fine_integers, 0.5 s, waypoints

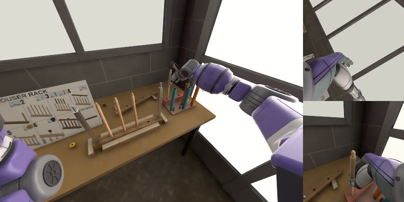R 655 -425 198, 38 32 -86, 64 -77 0, 8, tips 15 33 125, 24 55 126, 6 56 125, -10 42 58. L 563 156 589, 75 -65 9, -65 -76 0, 96, tips 15 12 123, 21 -106 124, 4 -106 125, -13 -107 122. Base. Head -27 40. Camera 164 -38 557, 68 -34 -65, -45 -89 0
65503,-42514,19778,-26996,-9762,-7265,752,1531,3333,12457,2387,5525,12584,592,5646,12530,-1017,4157,5832,56323,15584,58906,17145,-6393,18774,9600,1504,1197,12309,2111,-10565,12424,397,-10618,12530,-1256,-10691,12154,0,0,0,-4667,7018

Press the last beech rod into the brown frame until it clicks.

64591,-37332,27918,-26999,-9869,-7254,0,1626,4207,12231,2282,5156,12462,560,5289,12359,-1017,4218,5707,56271,15577,58936,17157,-6371,18785,9600,1502,1195,12309,2112,-10563,12425,397,-10617,12530,-1257,-10692,12153,-40,-84,0,-4659,7012
